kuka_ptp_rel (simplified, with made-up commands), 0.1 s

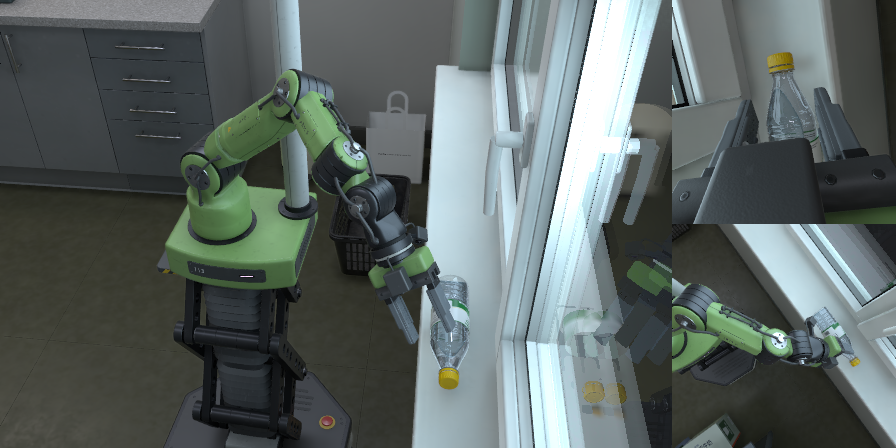R joints -74 43 -49 76 -35 21 79, 396 482 1217, 42 50 -76, 5 -85 -53, 55. Torso joints 348. Camera 1205 509 2093, -75 -16 -64, -19 98 -2

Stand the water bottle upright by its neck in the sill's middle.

PTP_REL {A1 1.59, A2 2.15, A3 1.31, A4 -2.85, A5 0.20, A6 0.05, A7 0.80}
GRIP(39.9)
